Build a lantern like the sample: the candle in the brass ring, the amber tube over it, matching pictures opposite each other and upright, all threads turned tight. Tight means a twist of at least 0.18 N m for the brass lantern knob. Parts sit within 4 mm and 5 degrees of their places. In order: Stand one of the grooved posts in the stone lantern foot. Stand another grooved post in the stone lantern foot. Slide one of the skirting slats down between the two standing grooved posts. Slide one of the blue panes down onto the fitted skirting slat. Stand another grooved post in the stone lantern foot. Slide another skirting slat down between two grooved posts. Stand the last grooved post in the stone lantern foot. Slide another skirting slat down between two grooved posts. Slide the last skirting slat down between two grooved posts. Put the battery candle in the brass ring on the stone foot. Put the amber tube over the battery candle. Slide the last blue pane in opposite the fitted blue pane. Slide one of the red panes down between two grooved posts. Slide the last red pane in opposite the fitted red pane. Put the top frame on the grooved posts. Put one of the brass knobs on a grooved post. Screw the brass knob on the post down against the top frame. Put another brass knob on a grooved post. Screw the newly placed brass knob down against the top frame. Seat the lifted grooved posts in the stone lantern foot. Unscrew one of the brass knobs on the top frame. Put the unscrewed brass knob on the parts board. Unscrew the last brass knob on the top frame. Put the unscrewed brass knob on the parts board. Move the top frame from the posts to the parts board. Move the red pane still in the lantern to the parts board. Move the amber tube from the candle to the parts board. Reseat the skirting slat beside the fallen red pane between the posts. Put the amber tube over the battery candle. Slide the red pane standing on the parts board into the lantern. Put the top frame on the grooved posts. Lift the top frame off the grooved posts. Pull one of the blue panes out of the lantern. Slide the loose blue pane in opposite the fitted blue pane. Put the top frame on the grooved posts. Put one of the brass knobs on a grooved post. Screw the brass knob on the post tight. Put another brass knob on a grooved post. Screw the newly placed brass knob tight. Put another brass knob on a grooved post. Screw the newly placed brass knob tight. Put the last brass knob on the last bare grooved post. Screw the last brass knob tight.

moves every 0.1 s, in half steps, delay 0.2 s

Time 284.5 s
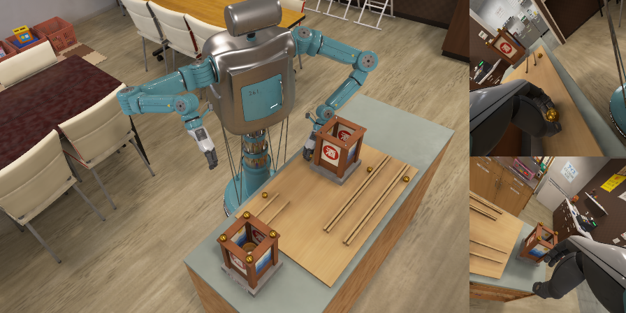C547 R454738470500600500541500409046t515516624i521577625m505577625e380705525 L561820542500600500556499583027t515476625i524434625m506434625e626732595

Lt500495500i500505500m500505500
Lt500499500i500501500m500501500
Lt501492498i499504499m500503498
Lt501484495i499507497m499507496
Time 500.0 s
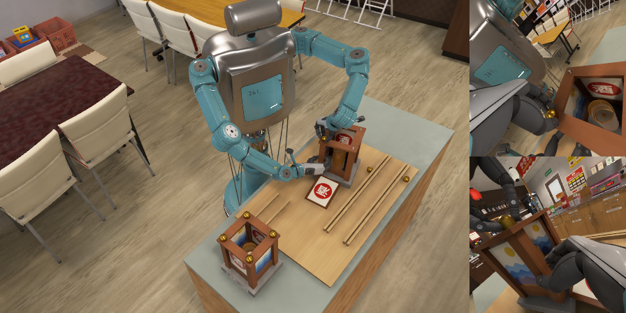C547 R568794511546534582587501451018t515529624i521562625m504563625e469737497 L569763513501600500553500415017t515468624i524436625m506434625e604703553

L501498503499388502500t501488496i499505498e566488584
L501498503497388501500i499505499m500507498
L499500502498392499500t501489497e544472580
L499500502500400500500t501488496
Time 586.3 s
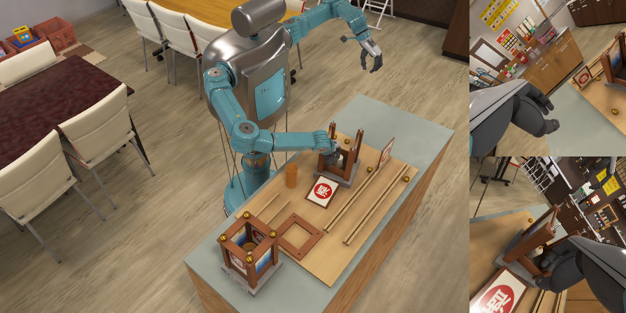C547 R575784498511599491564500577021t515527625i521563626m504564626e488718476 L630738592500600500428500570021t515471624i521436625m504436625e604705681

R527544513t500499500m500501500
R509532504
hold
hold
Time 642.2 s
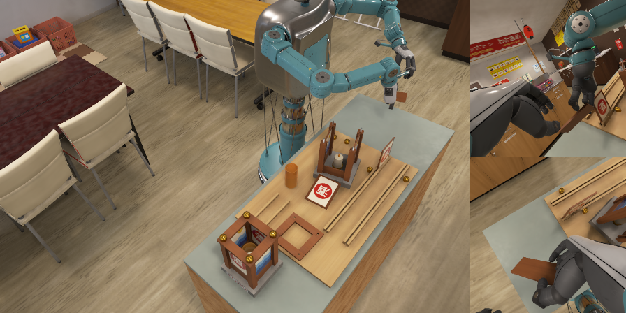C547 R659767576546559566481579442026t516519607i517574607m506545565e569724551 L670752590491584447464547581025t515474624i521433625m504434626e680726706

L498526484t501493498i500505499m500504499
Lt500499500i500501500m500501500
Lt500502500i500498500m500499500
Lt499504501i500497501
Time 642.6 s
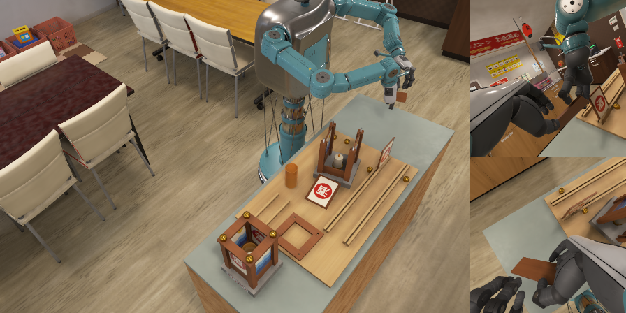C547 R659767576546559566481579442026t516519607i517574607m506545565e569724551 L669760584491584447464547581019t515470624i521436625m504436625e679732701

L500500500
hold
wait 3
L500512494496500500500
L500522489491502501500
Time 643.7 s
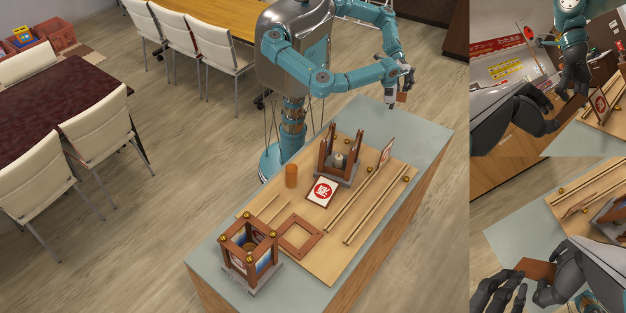C547 R659767576546559566481579442026t516519607i517574607m506545565e569724551 L669764582491582444464550579022t515472624i521435625m504435625e677736701

L499514491
L499504497
hold
Lt500498500i500503500m500502500
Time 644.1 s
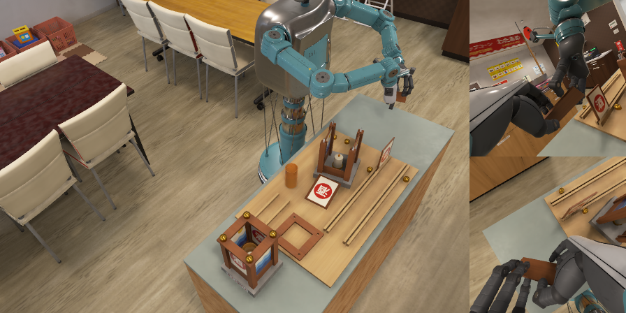C547 R659767576546559566481579442026t516519607i516574607m506545565e569724551 L669768580491582443465551579022t515472624i521435625m504435625e676739698

Lt500496500i500505500m500505500
Li500505500
Lt500496500i500505500m500505500
Lt500497500i500505500m500505500
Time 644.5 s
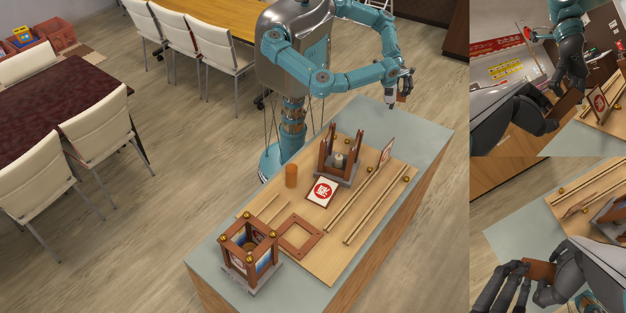C547 R659767576546559566481579442026t516519607i516574607m506545565e569724551 L669768580491582443465551579017t515469624i521438626m504438625e676739698

Lt500497500i500505500m500505500
Lt500497500i500506500m500505500
Lt500497500i500506500m500505500
Lt500496501i500506500m500505500
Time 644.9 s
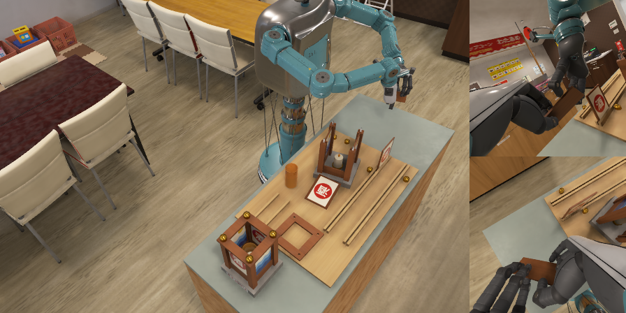C547 R659767576546559566481579442026t516519607i516574607m506545565e569724551 L669768580491582443465551579008t515466624i521443626m504443625e676739698

Lt500498500i500501499
Lt500494498i500506498m500501499
Lt501487495i499509496m500503498
Rt500502499i500498500 Lt502480492i499510495m500504497
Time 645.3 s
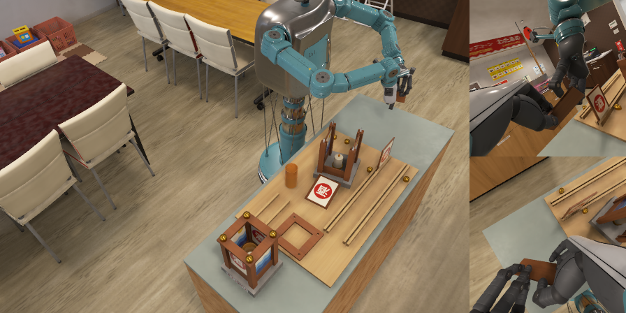C547 R659767576546559566481579442025t516520607i517573607m506545565e569724551 L669768580491582443465551579002t515465625i521448626m504448626e676739698

Rt500503499i500498500 Li499508496m500505497
Rt501503500i500497502m500499510 Lt504478492i499510496m500508497
Rt501503500i500497501 Lt504480493
Rt501503501i500496501 Lm501507497
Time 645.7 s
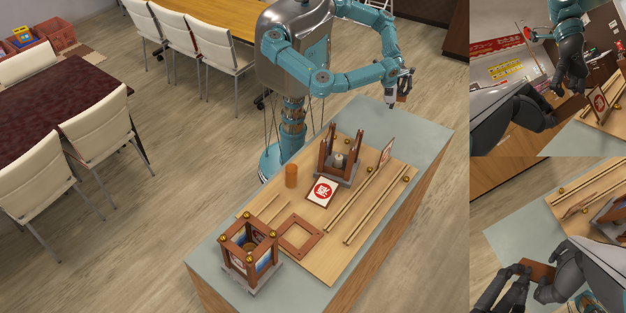C547 R659767576546559566481579442019t516524606i517570606m506545565e569724551 L669768580491582443465551579000t514464624i521451625m504447625e676739698

Rt500503500i500495500
Rt500503500
Rt500503500i500495500
Rt500503500i500495500
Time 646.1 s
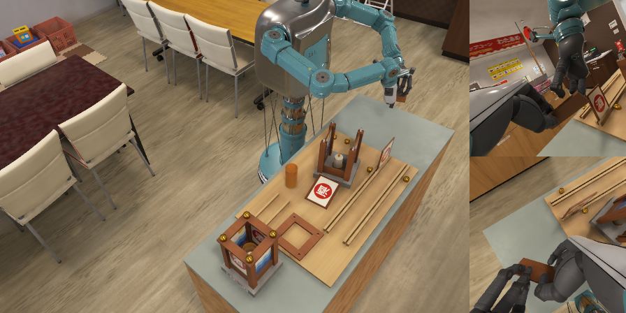C547 R659767576546559566481579442012t517527606i517565608m506544574e569724551 L669768580491582443465551579000t514465624i521451625m504448625e676739698

Ri501495500
Rt501503500i501495500
Rt501503500i501495500
Rt500503500i500495500
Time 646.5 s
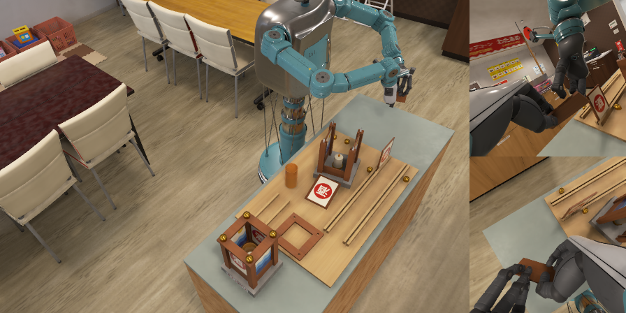C547 R659767576546559566481579442006t517531606i518560608m506544574e569724551 L669768580491582443465551579000t514465624i521451625m505448625e676739698

Rt500504500i500495500
Rt500504500i501495500
Lt504479492i499509496
R498496495t500496500i499509500
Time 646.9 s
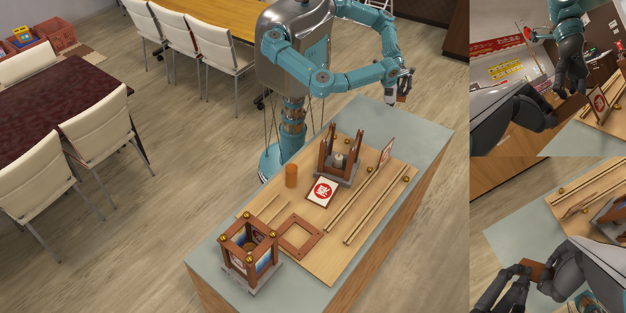C547 R659767576546559566481579442000t518535607i519554608m506544574e569724551 L669768580491582443465551579000t514465625i521451625m505448625e676739698

R489486485t499490500i498516499
R481476473t499488500i497517500 L502490507
R475468465 L504468523
R472464461i499504500 L505448536
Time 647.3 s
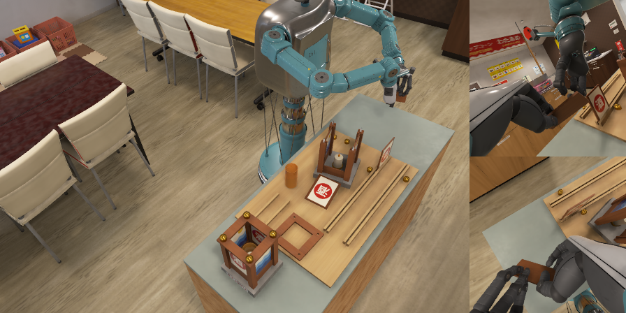C547 R658765574546559566481579442009t517530607i518563608m506544575e568723551 L669768580491582443465551579000t514465624i520451625m505448625e676739698

R472462461 L507440542
R478470468 L505440541
R488486482 L506442539
L505456532
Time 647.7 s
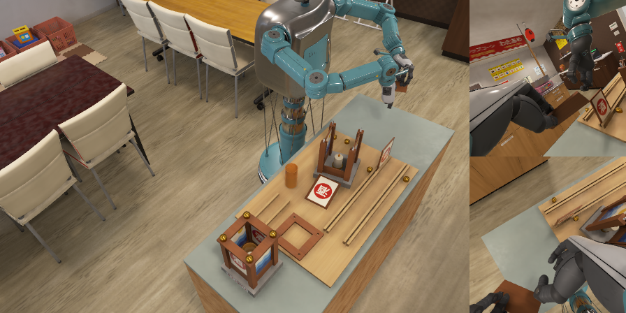C547 R652758565546559566481579442018t517524607i517570608m506544575e563720546 L670757587491582443465551578000t514465624i520451625m505448625e678733705

L502478516t505478492i500508497
hold
hold
L500500500
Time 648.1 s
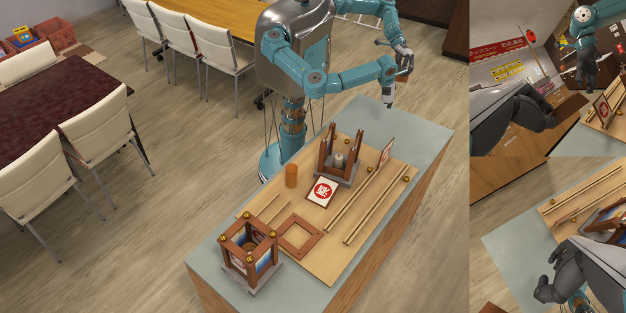C547 R651757564546559566481579442018t517524607i517570608m506544575e562720545 L671749593491582443465551579000t515465624i521451625m505448625e679727711

R489496496496496500500
R463488484487486499500
R442484473479476498500
R431482468477472499500
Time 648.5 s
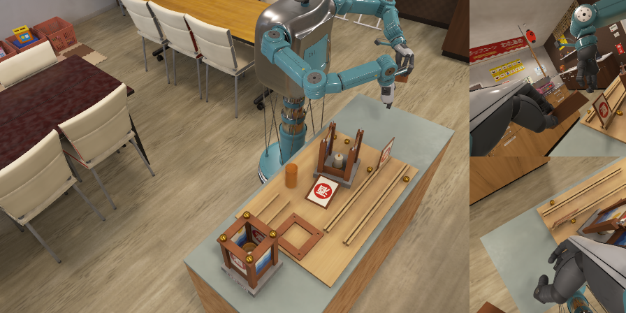C547 R649756563544561566482578440018t517524607i517570608m506544575e561719545 L671750593491582443465551579000t515464624i522451625m505448625e679726711

R428482470476470501500e444476474
R431482468476470501500
R431482468476472501500
R428482470474472501500
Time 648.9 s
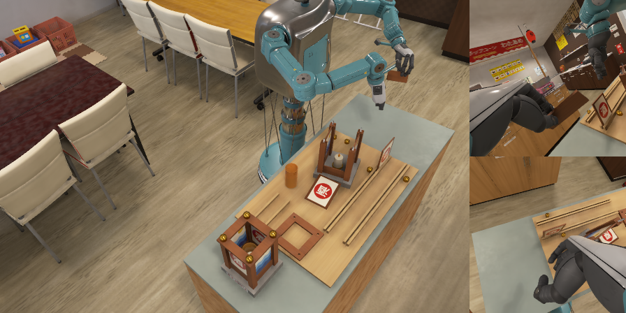C547 R634753557531572562497566425018t517524606i517570608m506544575e550716539 L671749593491582443465551579000t515464624i522451625m505448625e679726711

R428480470474472501500
R430482470477470499500
R430482470477470499500
R430482470476472501500
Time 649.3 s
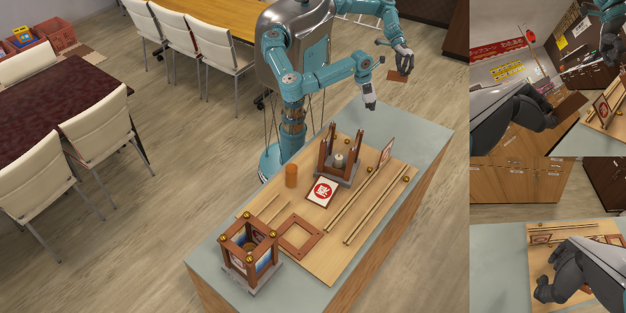C547 R619749550519583552513551415018t517524606i517570608m506544575e536712535 L671750593491582443465551579000t515464624i522450625m505448625e679726711

R430482470476472501500
R430482470476472501500
R428484470476472501500
R427484471476472501500
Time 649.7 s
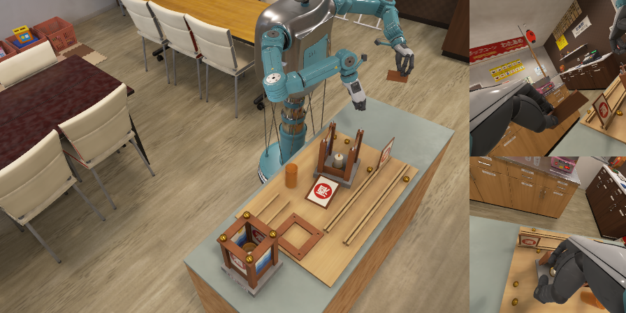C547 R603746543510591540532535412018t517524607i517570608m506544575e521710534 L671750593491582443465551579000t515464624i522450625m505448625e679726711

R429484472477472499500
R429482472475472499500
R427482471474470501500
R427484471476470501500
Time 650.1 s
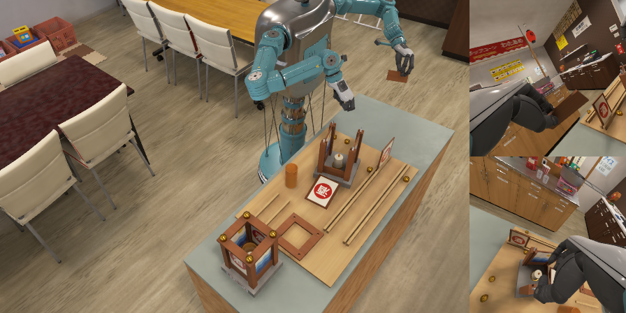C547 R587743536503597524550519416018t517524607i517570608m506544575e504708537 L671750593491582443465551579000t515464624i522450625m505448625e679726711

R429484472477472499500
R433484474478474500500
R448488480482480502500 Lt505478491
R475496488
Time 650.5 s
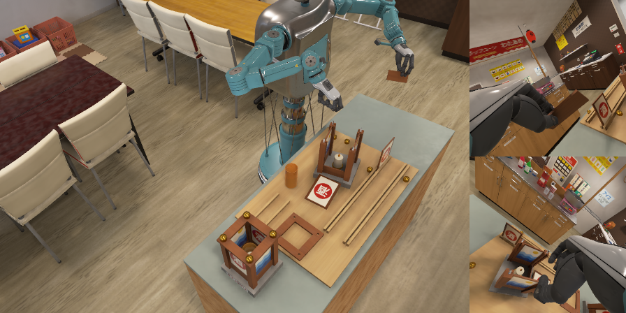C547 R572739529500600506567504426018t517524607i517570608m506544575e486706544 L671750593491582443465551579000t515464624i522450625m505448625e679726711

R495500496
hold
hold
B500498500
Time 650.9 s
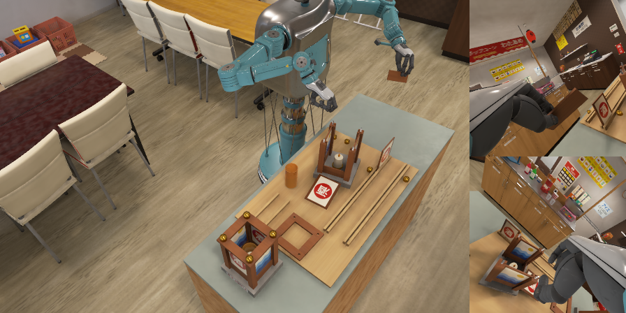C547 R567738527499600500572500431018t517524606i517570608m506544575e478705550 L671750593491582443465551579000t516463624i522450626m505448625e679726711

B500491500
B500481500
B500470500
B500460500
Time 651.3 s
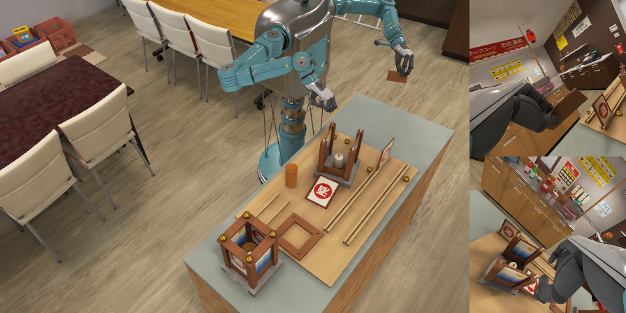C547 R566738526499600500572500430018t517524607i517570608m506544575e477705549 L669750591491582443465551578000t516463624i522450626m505448625e678726710

B500452500
B500445500
B500440500
B500436500
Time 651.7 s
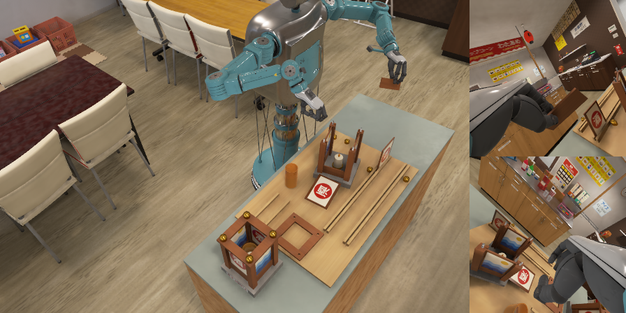C547 R553738512499600500572500430018t517524607i517570608m506544575e466705537 L656750578491582443465551579000t516463624i522450626m505448625e667726698

B500434501
B500434501
B500436500
B500439500
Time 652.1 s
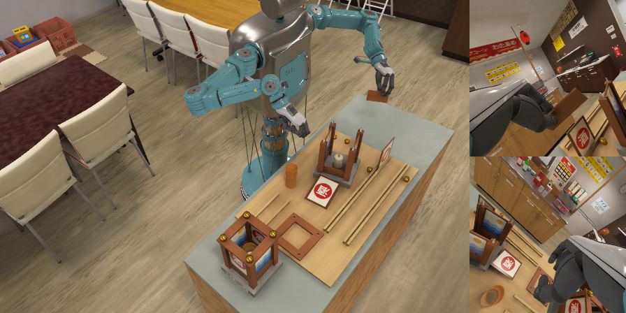C547 R533738491499600500572500431018t517524606i517570608m506544575e447705516 L636750557491582443465551579000t516463624i522450626m505448625e647726678

B500444500
B500451500
B500459500
B500468500
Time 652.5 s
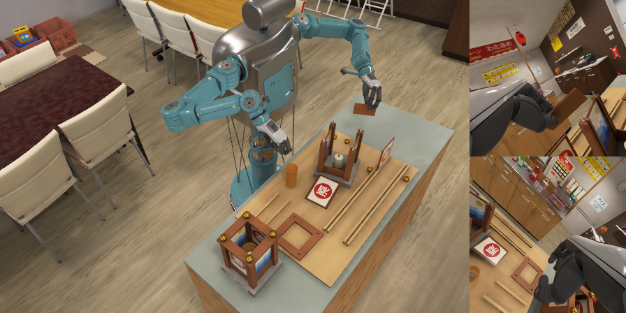C547 R515738472500600500572500431018t517524607i517570608m506544575e428705497 L618749538491582443465551579000t516463624i522450626m505448625e629726659

B500478500
B500489500
hold
hold
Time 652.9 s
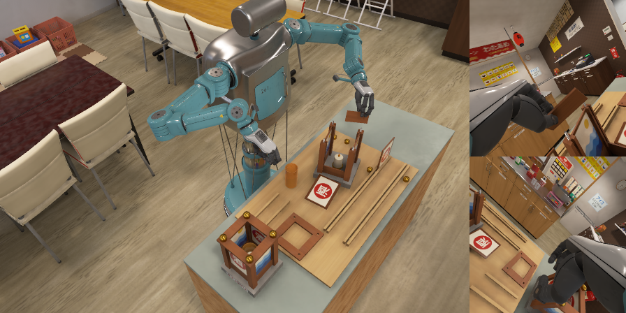C547 R506738463500600500572500431018t517524607i517570608m506544575e417705486 L609749529491582443465551579000t516463624i522450626m505448625e618726648

hold
hold
hold
hold
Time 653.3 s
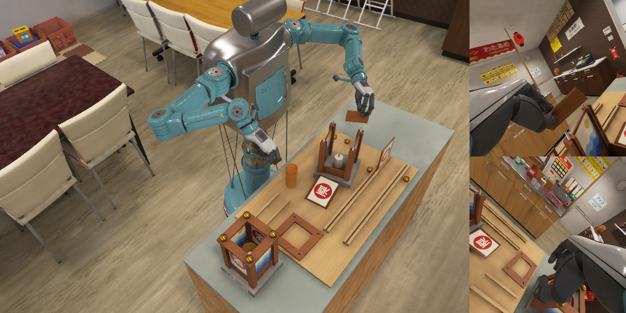C547 R506738463499600500572500431018t517524607i517570608m506544575e417705486 L610750529491582443464551578000t516463624i522450626m505448625e618726647

hold
L494500498507512494500
L488500497514522486500
L488500497517526483500
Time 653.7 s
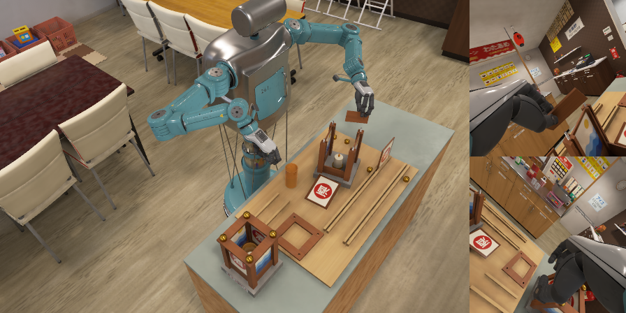C547 R506738463499600500572500431018t517524607i517570608m506544575e417705486 L609750529491582443464551579000t516463624i522450626m505448625e618726647

L488502497517528483500
L488500497517528483500
L488500497517526483500
L488502497517526483500
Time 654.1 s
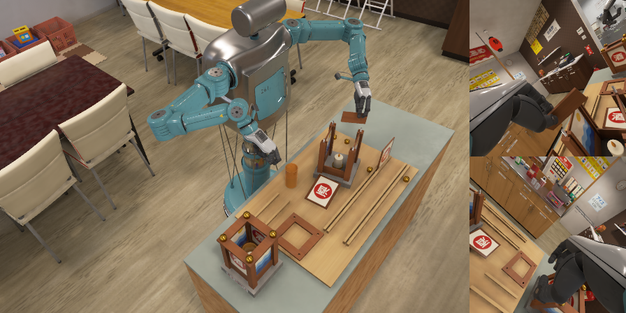C547 R506738463499600500572500431018t517524607i517570608m506544575e417705486 L607750529491589456488543589000t516463624i522450626m505448625e620718644

L486502497517528483500
L486500499517528483500
L486500499517528483500
L486502497517528483500
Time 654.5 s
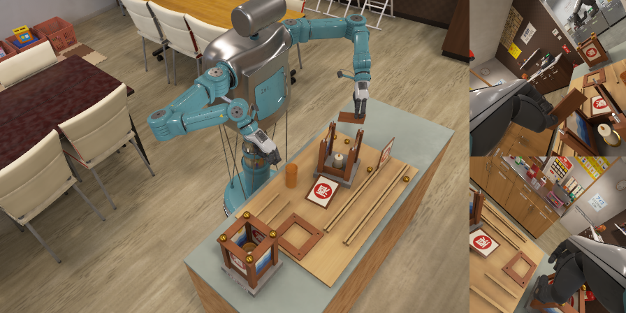C547 R506738463499600500572500431018t517524607i517570608m506544575e417705486 L604751529496595469511531594000t516463624i522450626m505448625e621711638

L486502497517528483500
L486510497517528483500e499482463
L486518497517526485500
L490534498511518489500
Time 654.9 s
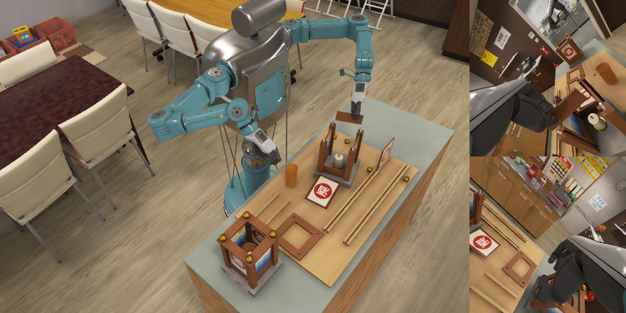C547 R506738463499600500572500431018t517524607i517570608m506544575e417705486 L601751529502598482534517593000t516463624i522449626m505448625e622708631

L494542500505510493500
L497530501
hold
hold
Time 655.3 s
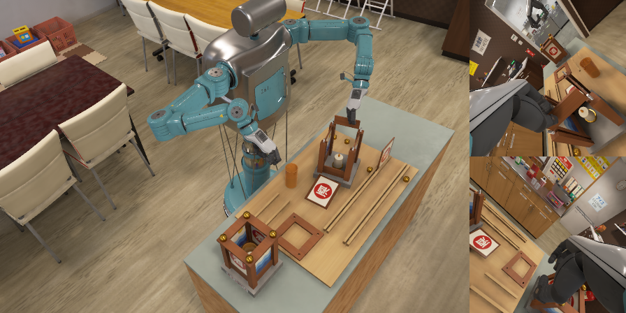C547 R506738463499600500572500431018t517524607i517570608m506544575e417705486 L600758529508599488545507589000t516463624i522449626m505448625e621708625

L500500500
hold
Lt503478491m500507496
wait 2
L504500500
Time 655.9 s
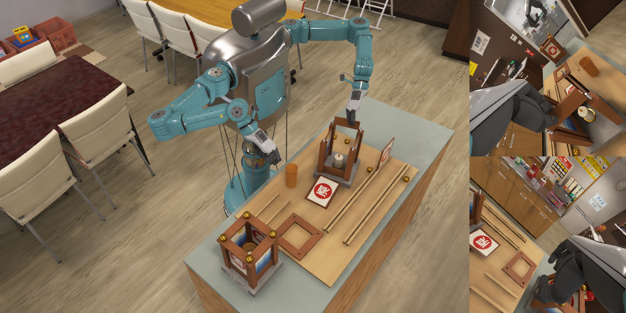C547 R506738463499600500572500431018t517524607i517570608m506544575e417705486 L600759529508599488545508589000t516463624i522449626m504448625e621709625

L507500498501502503500
L504502500
L500506500
hold
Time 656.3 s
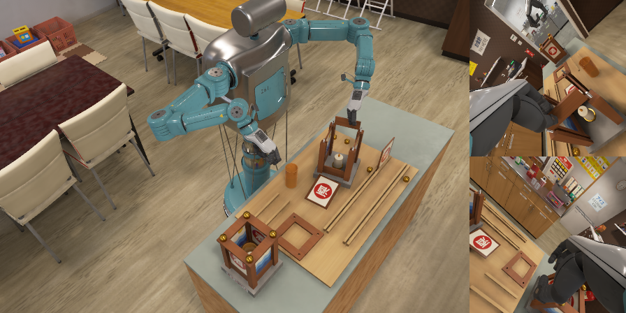C547 R506738463499600500572500431018t517524607i517570608m506544575e417705486 L601759529507599488546508589000t516463624i522449626m504448625e621709625

hold
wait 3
L500502500
L498504499
L498508499
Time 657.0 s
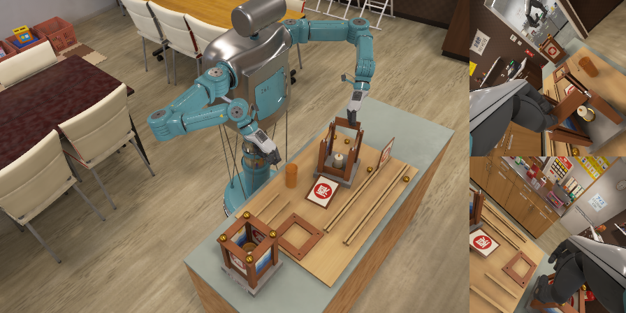C547 R506738463499600500572500431018t517524607i517570608m506544575e417705486 L600760529507599488546508589000t516463624i522449626m504448625e621709625

L500510500
hold
L500502500
hold
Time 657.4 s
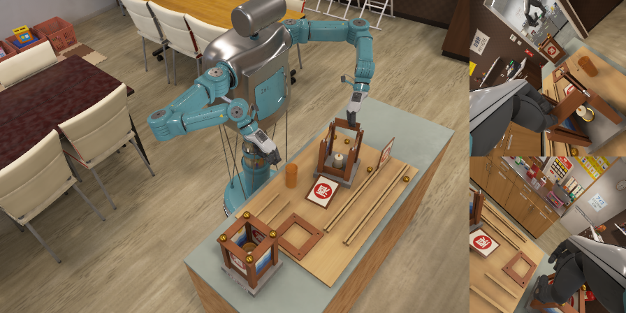C547 R506738463499600500572500431018t517524607i517570608m506544575e417705486 L600761529507599488546508589000t516463624i522449626m504448625e621710625

L500500500
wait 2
L500532500
L500564500
L500582500e496534494
L501584498e495536491
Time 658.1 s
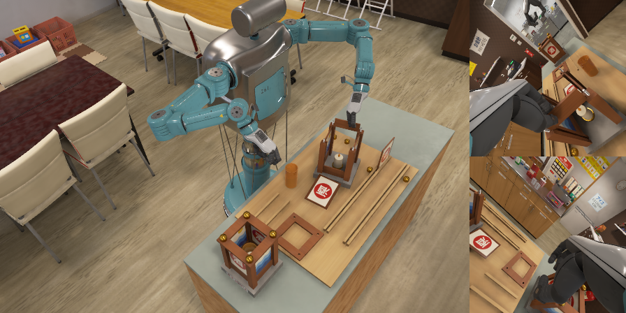C547 R506738463499600500572500431018t517524607i517570608m506544575e417705486 L600764529507599488546508589000t516463624i522450626m504448625e621711625

L500586500e494538493
L500588500e492542493
L500586500e489542489
L500584500499500502500e487542489
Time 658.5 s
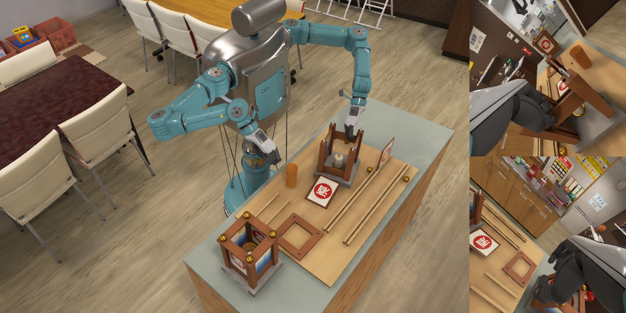C547 R506738463499600500572500431018t517524607i517570608m506544575e417705486 L600782528506599488546508589000t516463624i522450626m504448625e620719623

L500574500e489536489
L500562500
L502546501
L500534500
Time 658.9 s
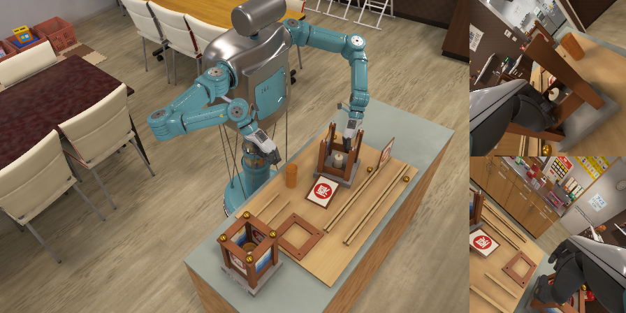C547 R506738463499600500572500431018t517524607i517570608m506544575e417705486 L600799528505599488546508588000t516463624i522450626m504448625e618728621

L500520500
hold
hold
hold
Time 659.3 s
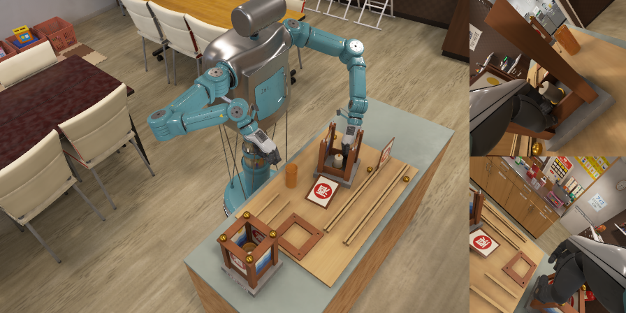C547 R506738463499600500572500431018t517524607i517570608m506544575e417705486 L600807528506599488546508588000t516463624i522450626m504448625e616732620

Lt501488496i499505498m500504498
Lt500499500i500499500m500501500
Lt500501500m500499500
Lt500501500i500498501m500498500
Lt500501499i500497501m500497500
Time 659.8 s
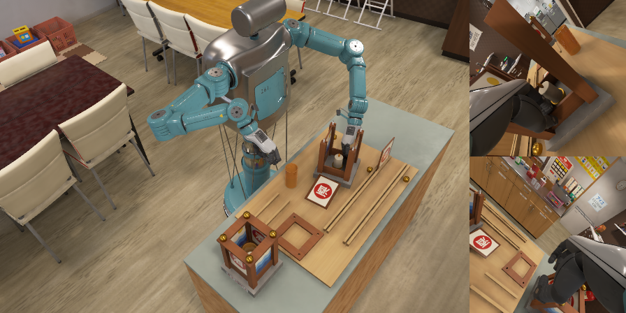C547 R506738463499600500572500431018t517524607i517570608m506544575e417705486 L600807528506599488546508588002t515465625i522450626m504448625e616732620

Lt500501499i500495501m500496500
Lt500507500i500486501m500491500
Lt500506500i500486499
Lt500503500i500490499
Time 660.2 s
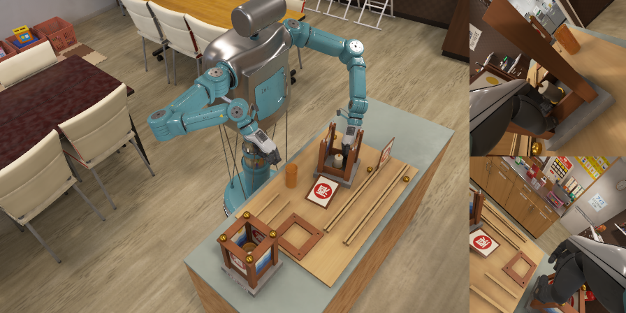C547 R506738463499600500572500431018t517524607i517570608m506544575e417705486 L600807528506599488546508589006t515467624i521447626m504445625e616733620

Lt500499500i500498499
Lt500497500
hold
hold
L500468500
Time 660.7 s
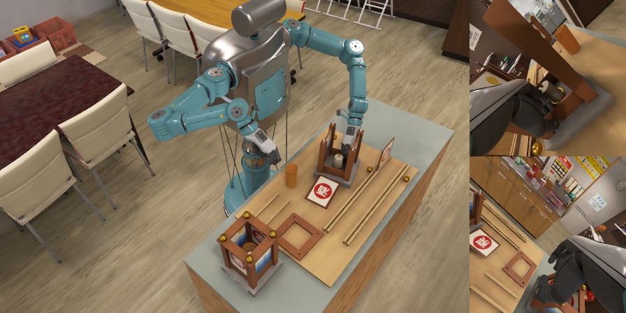C547 R506738463499600500572500431018t517524607i517570608m506544575e417705486 L600807528506599488546508589018t515470624i521437626m504438625e616732620

L500434500
L500416500
L496412499502502501500t500503500i500497499m500497500
L485406494t500508500i500492499m500491500e512448498
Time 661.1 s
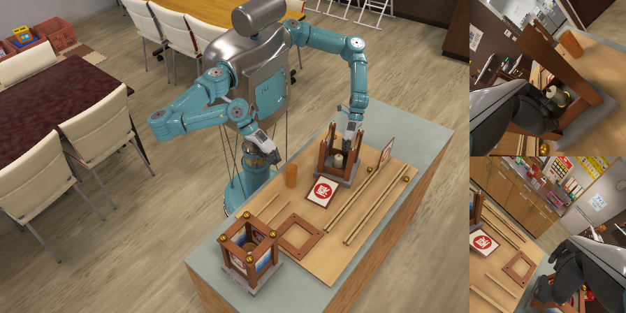C547 R506738463499600500572500431018t517524607i517570608m506544575e417705486 L600798528506599488546508588017t515469624i521437626m504438625e618729621

L470400488504504501500t500514500i500486500m500486500e509444488
L463400485504504501500t500517500i500483500m500483500e505448483
L457402483504504501500t500518500i500482500m500482500e501452475
L448408480504506501500t500514500i500486500m500486500e498454467
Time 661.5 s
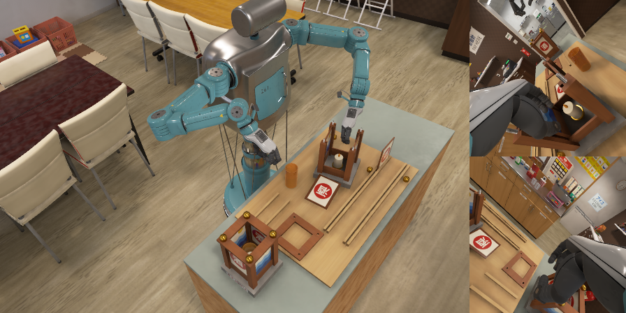C547 R506738463499600500572500431018t517524607i517570608m506544575e417705486 L596778527505599489547507588037t515479624i522427625m504427625e620719622

L437416475504506501500t500509500m500492500e493456457
L422432469506506502500e487462445
L411452465506506502500e481470434
L403472462504504501500e473474427
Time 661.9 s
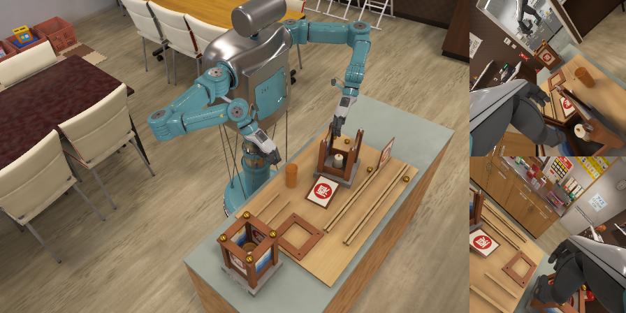C547 R506738463499600500572500431018t517524607i517570608m506544575e417705486 L584759522504600492551505586069t515495624i522411625m504411625e620709615

L399490461504504501500
L399506461503506503500
L401524463503506503500
L408542466504504501500
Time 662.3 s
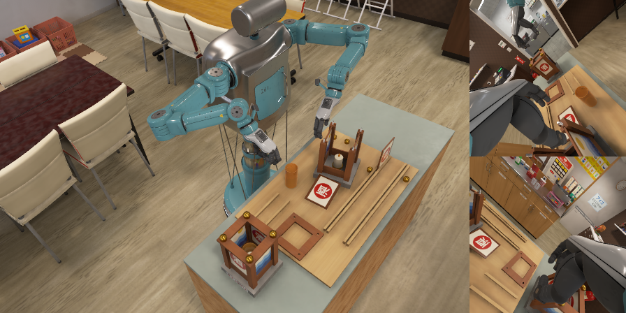C547 R506738463499600500572500431018t517524607i517570608m506544575e417705486 L563754514503600495554502584070t515496624i522411625m504411625e614703600

L416558467504504501500
L431576473504506501500e455538446
L444588478e460544459
L457594483501504503500e465552469
